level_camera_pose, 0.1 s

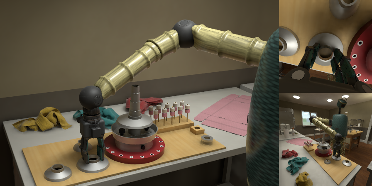R -156 666 1189, 1 100 -1, 89 -1 46, 47. Base. Camera 715, 1 33 94, 100 -3 0
R461667547501600499589499546047 B500500500

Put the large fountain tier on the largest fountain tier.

R461666547501600499589499546040
